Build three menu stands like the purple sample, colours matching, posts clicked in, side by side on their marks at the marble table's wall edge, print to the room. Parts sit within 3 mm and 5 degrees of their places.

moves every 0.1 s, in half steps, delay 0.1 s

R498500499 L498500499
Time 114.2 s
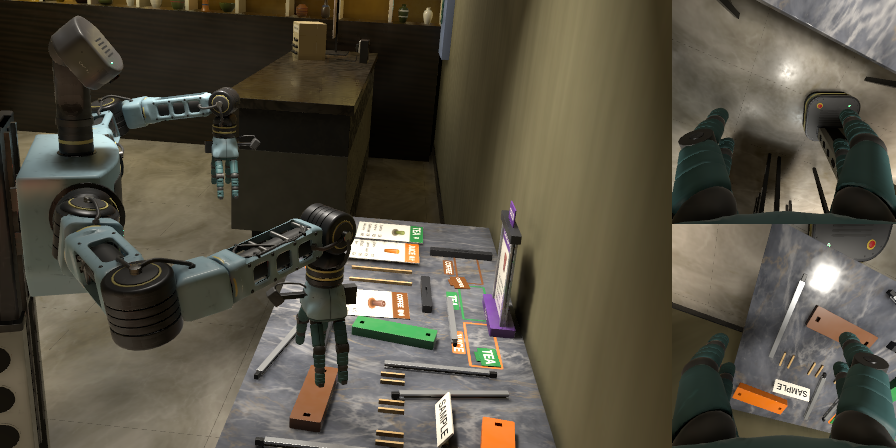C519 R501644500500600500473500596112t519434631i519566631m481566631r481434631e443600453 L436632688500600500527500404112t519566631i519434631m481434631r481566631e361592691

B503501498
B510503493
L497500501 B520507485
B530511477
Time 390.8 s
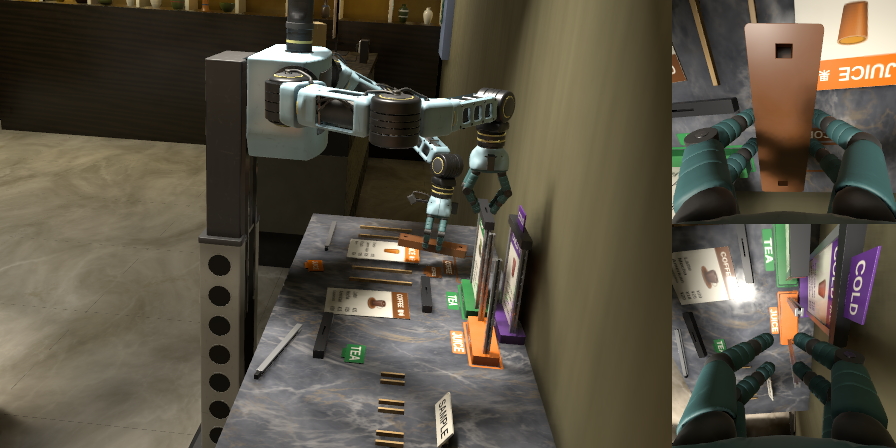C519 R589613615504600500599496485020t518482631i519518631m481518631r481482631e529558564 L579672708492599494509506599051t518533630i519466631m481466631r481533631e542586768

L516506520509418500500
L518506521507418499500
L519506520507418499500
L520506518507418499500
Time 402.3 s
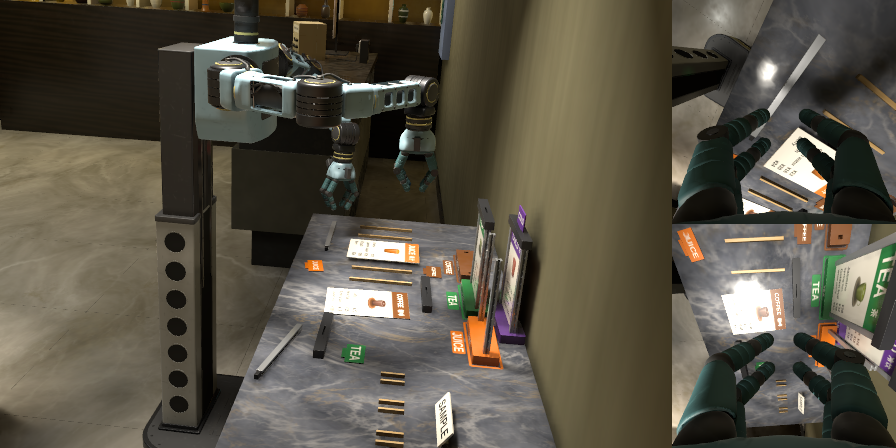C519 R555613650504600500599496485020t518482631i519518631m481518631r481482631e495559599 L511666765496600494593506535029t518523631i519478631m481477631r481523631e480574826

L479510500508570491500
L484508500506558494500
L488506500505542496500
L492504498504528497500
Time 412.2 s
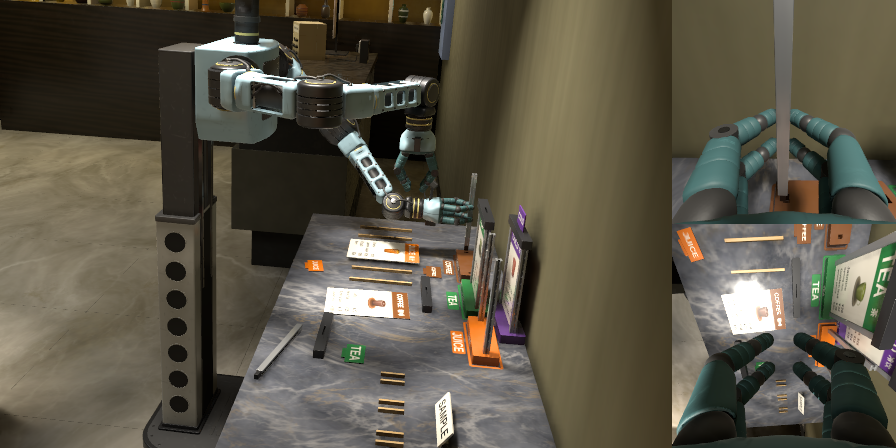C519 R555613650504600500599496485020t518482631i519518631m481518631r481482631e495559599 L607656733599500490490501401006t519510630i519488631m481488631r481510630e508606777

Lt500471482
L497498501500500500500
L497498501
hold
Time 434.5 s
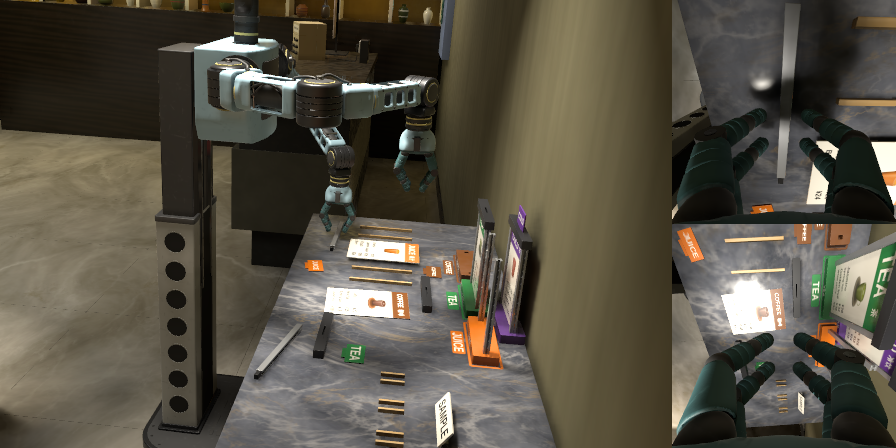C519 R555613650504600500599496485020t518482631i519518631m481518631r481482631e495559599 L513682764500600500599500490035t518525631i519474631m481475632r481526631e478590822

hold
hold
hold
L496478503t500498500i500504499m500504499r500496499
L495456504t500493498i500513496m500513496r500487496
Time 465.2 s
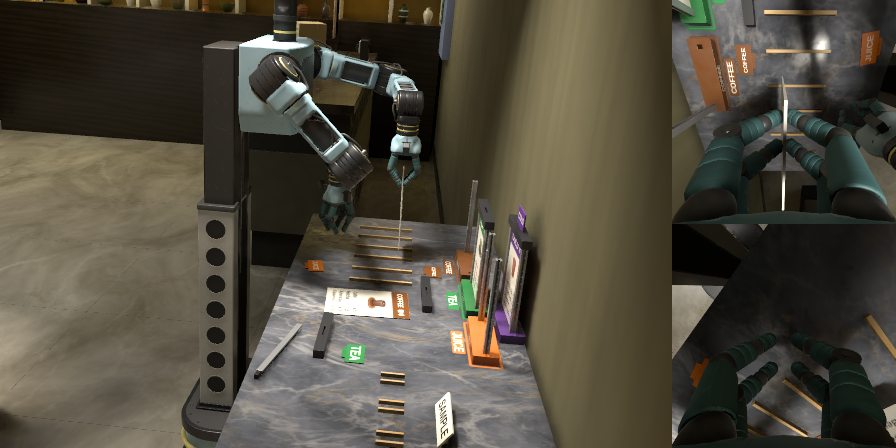C519 R512676744500600500578500563014t518485631i519515631m481515631r481485631e515609669 L556633725500600500401500512000t519507630i519493629m481493628r481507630e548574801

B502486500
Lt500492496i500508497 B504477500
B505469500
B506461500
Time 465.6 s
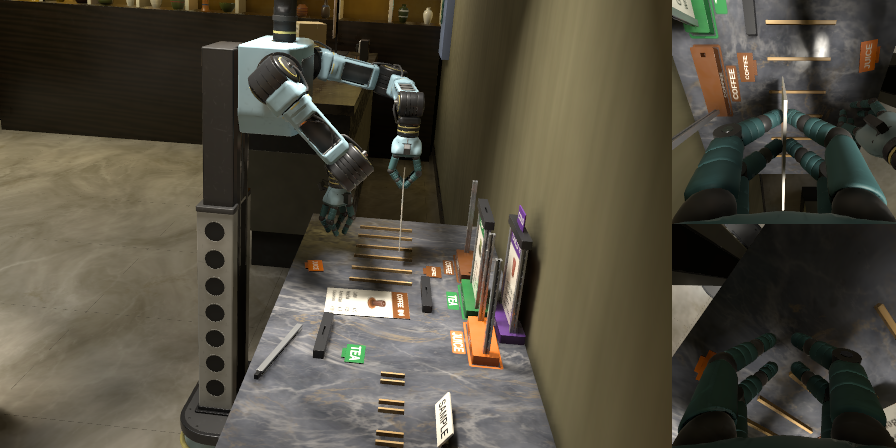C519 R512676736500600500578500563014t518485631i519515631m481515631r481485631e515609660 L557633717500600500401500512000t519507630i519493629m481493628r481507630e548574792

B507455500
B508449500
B508444500
B509439500
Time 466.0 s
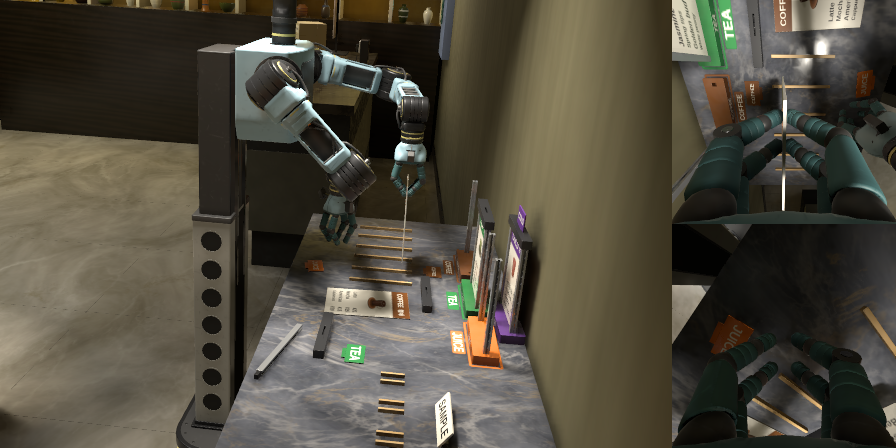C519 R512676715500600500578500563014t518485631i519515631m481515631r481485631e516609639 L557633696500600500401500512000t519507630i519493629m481493628r481507630e549574772

B510435500
B510431500
B510429499
B511428499
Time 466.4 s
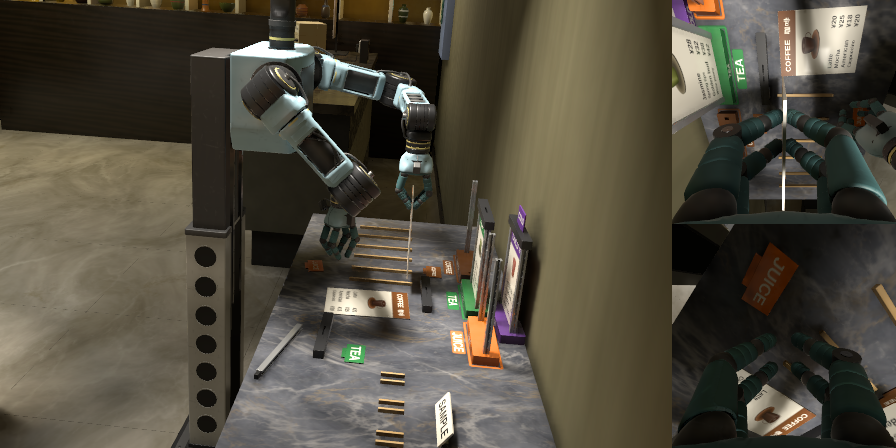C519 R513676686500600500578500563014t518485631i519515631m481515631r481485631e516609611 L558633668500600500401500512000t519507630i519493629m481493628r481507630e549574743

B511428500
B511428500
B511429500
B511431500
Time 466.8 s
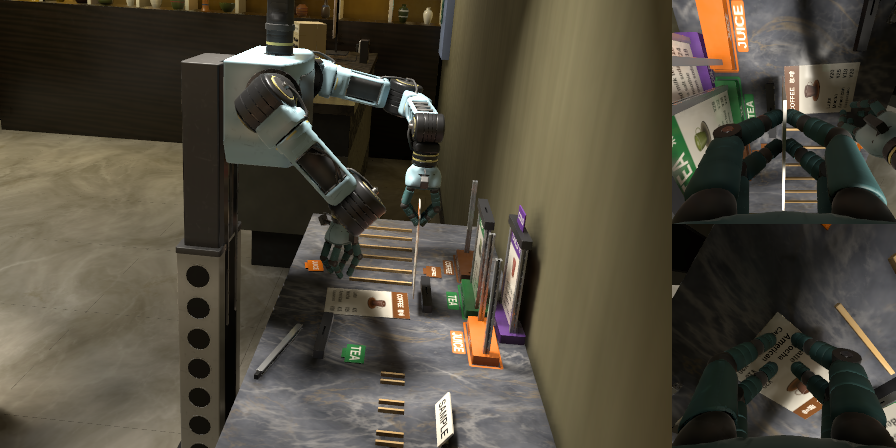C519 R514676656500600500578500563014t518485631i519515631m481515631r481485631e517609581 L558633637500600500401500512000t519507630i519493629m481493628r481507630e550574713

B510435500
B509439500
B508444500
Lt500492496i500508497m500506498r500487493 B508449500
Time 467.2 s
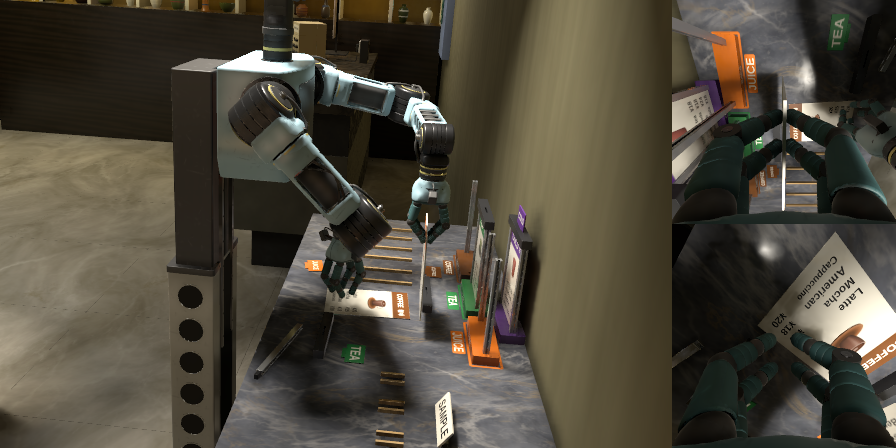C519 R514676630500600500578500563014t518485631i519515631m481515631r481485631e517609555 L559633611500600500401500512000t519507630i519493629m481493628r481507630e551574687

B507455500
B506462500
B504469500
B503477500
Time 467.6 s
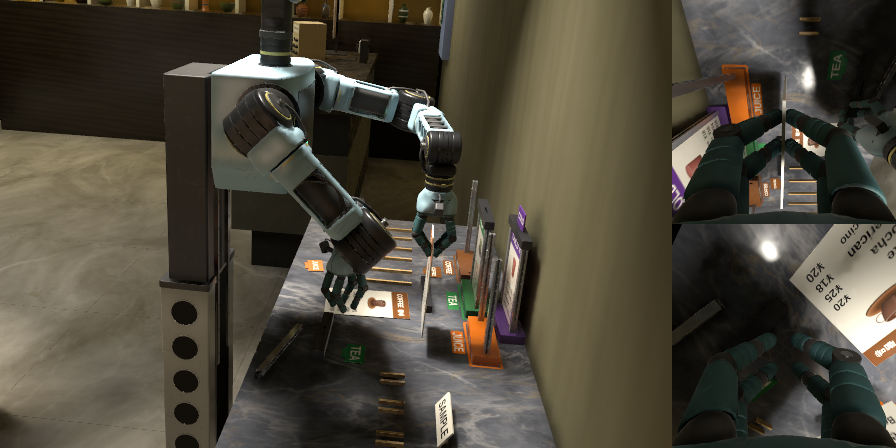C519 R515676613500600500578500563014t518485631i519515631m481515631r481485631e518609538 L559633594500600500401500512000t519507630i519493629m481492629r481507629e551574671

B502485500
B501493500
hold
hold
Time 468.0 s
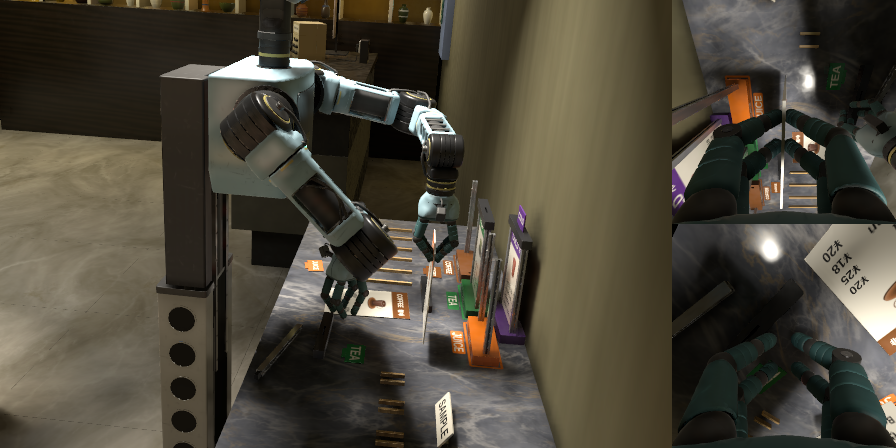C519 R515676609500600500578500563014t518485631i519515631m481515631r481485631e518609534 L559633590500600500401500512000t519507630i519493629m481492629r481507629e551574667

hold
Li500508497m500508496
hold
hold
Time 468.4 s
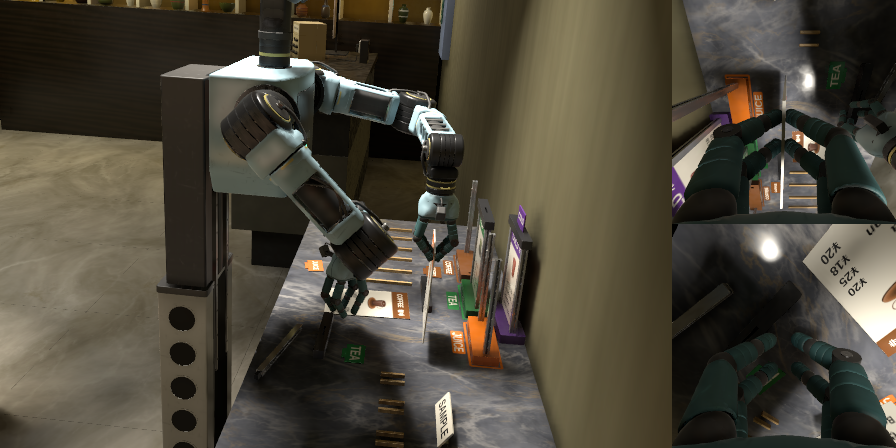C519 R515676610500600500578500563014t518485631i519515631m481515631r481485631e518609534 L559633591500600500401500512000t519507630i519493629m481492629r481507629e551574667

hold
hold
L503474504501500503500
L508448509502500505500
L519416520501502510500
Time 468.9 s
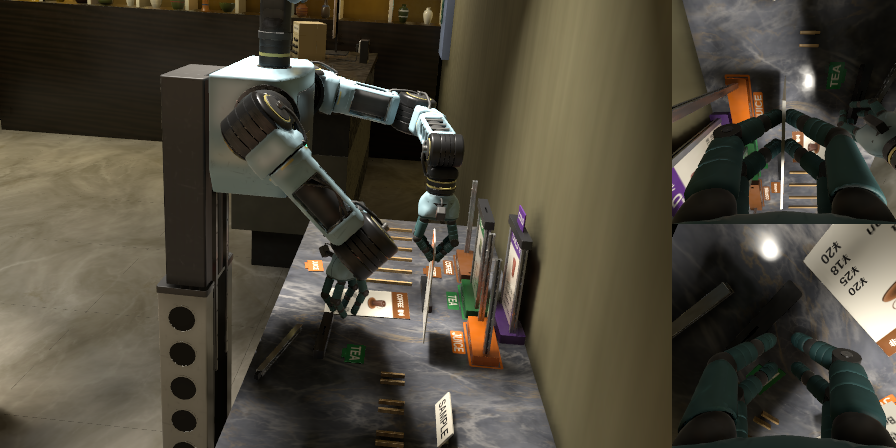C519 R515676610500600500578500563014t518485631i519515631m481515631r481485631e518609534 L560631591499600500401499512000t519507629i519493629m481492629r481506629e551572667

L525396528502502513500
L534384533502502513500
L544380532504502509500
L553380525503500506500
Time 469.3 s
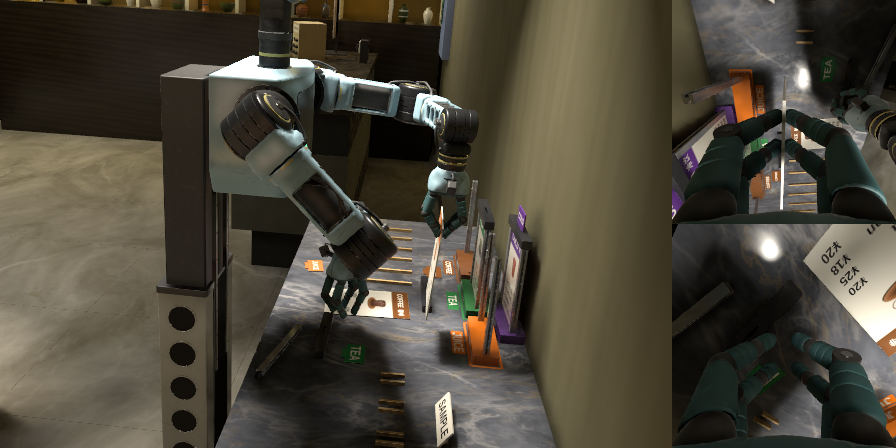C519 R515676610500600500578500563014t518485631i519515631m481515631r481485631e518609534 L564616595493600501401493513000t519507629i519493629m481492629r481506629e552565669

L559382517504500505500e503428486
L566386505e502412471
L574388496504500500500e499406456
L581394483505500496500e497412436
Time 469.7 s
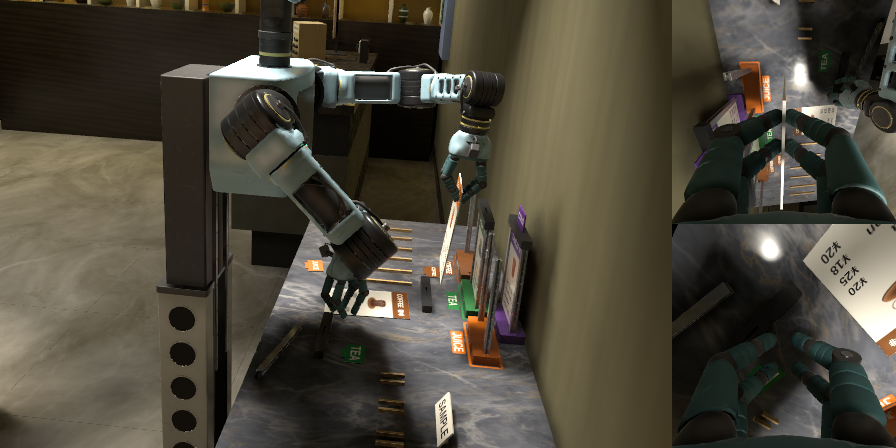C519 R515676610500600500578500563014t518485631i519515631m481515631r481485631e518609534 L574598598490599502401490513000t519507629i519493629m481492629r481506629e552553666

L583402475504500493500e493420423
L576420471505500491500e491436419
L566440473503500490500e490452423
L549460477503500490500e491472438
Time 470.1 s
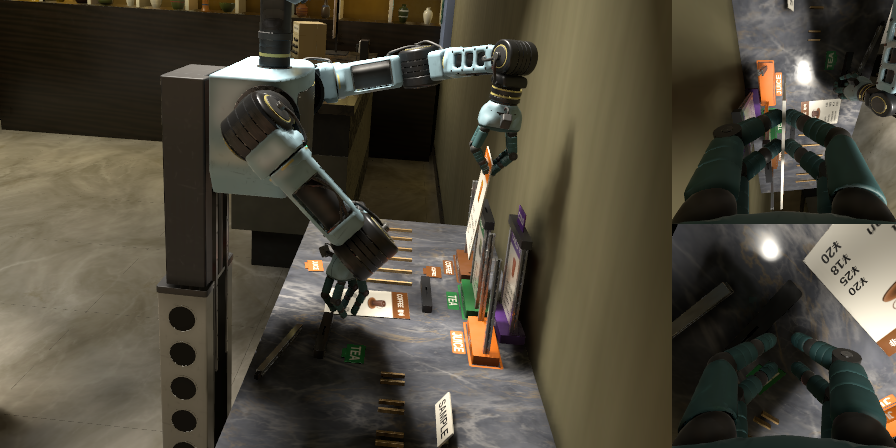C519 R515676609500600500578500563014t518485631i519515631m481515631r481485631e518609534 L587583594492600505401492512000t519507629i519493629m481492629r481506629e551542655

L535478483503500490500
L519490490
L509498496
L504500497
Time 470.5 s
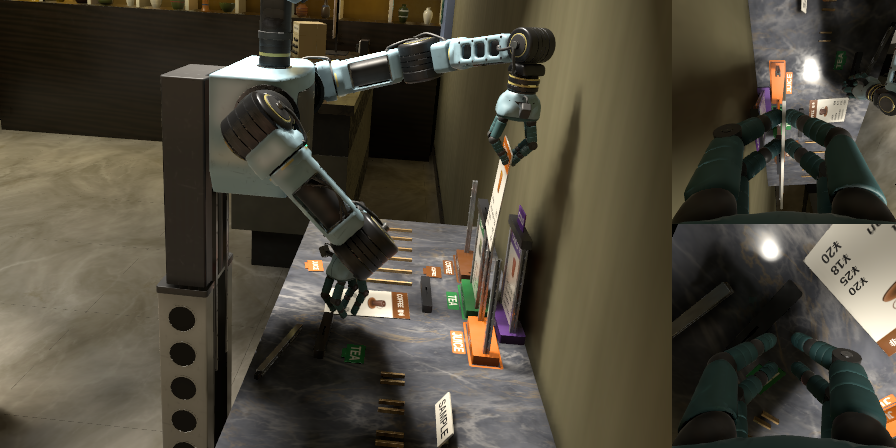C519 R515676609500600500578500563014t518485631i519515631m481515631r481485631e518609534 L593579592496600506401495512000t519507629i519493629m481492629r481506629e550540649

hold
L498500499501500498500
hold
hold
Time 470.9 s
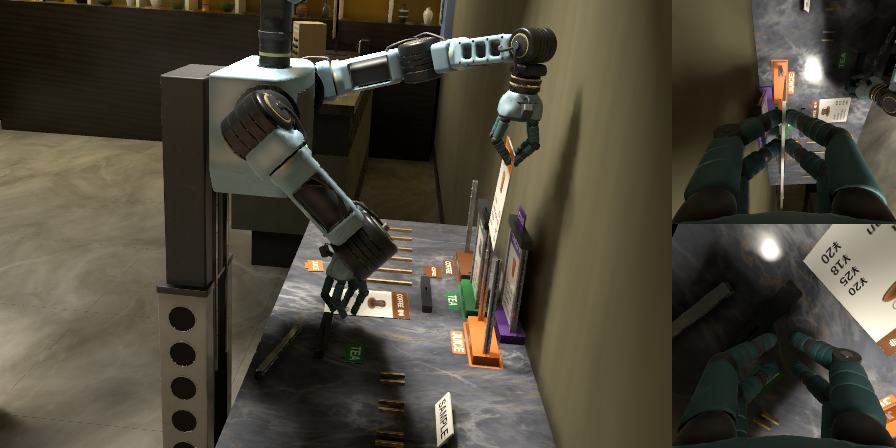C519 R515676609500600500578500563014t518485631i519515631m481515631r481485631e518609534 L593580592497600506401496512000t519507629i519493629m481492629r481506629e550540649

hold
hold
hold
hold
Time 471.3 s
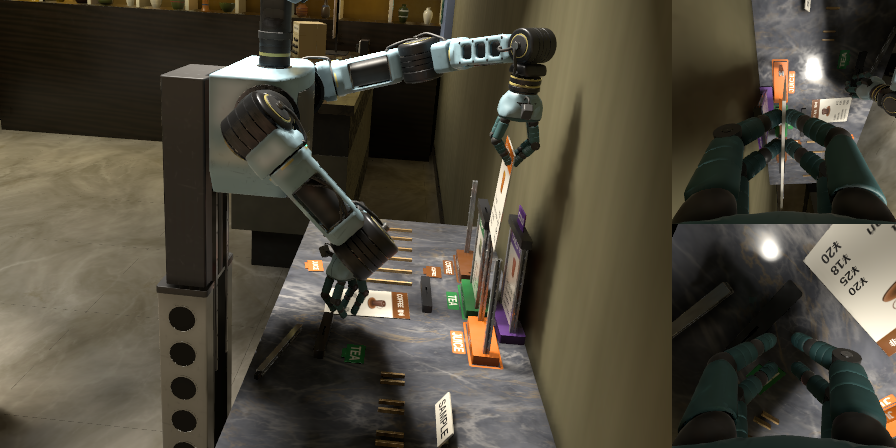C519 R515676609500600500578500563014t518485631i519515631m481515631r481485631e518609534 L593580592497600507401496512000t519507629i519493629m481492629r481506629e550540649

hold
hold
hold
L497498505499500497500
